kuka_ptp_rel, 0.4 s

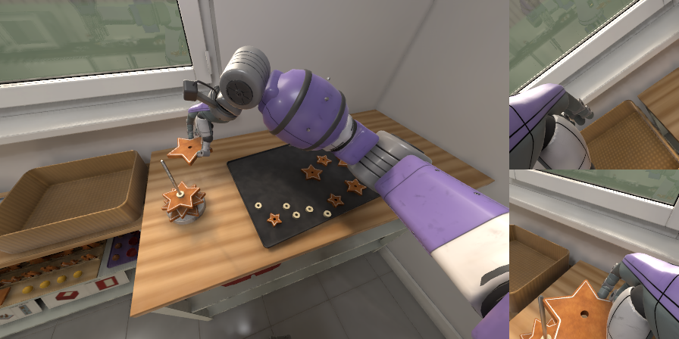R joints 88 20 -58 105 58 -77 57, 486 95 239, -16 37 -91, 91 41 0, 37, tips 15 11 114, 15 81 113, 7 45 62, -10 42 56. L joints 91 87 -41 105 80 -86 26, 441 447 345, 0 -1 -100, -99 -17 0, 96, tips 15 12 123, 21 -106 124, 4 -106 125, -13 -107 122. Torso joints 478. Base. Camera 142 -10 508, 68 -9 -73, -13 -99 0

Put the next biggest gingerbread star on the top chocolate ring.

R: PTP_REL {A1 0.83, A2 -5.25, A3 -1.71, A4 -2.44, A5 -2.91, A6 -0.60, A7 2.64}
R: GRIP(21.6)
R: SET_thumb({thumb_x 1.4, thumb_y 0.2, thumb_z -0.6})
R: SET_ring({ring_x 0.0, ring_y 1.0, ring_z 0.1})
L: PTP_REL {A1 -0.04, A2 0.05, A3 -0.02, A4 -0.09, A5 0.05, A6 0.10, A7 -0.09}
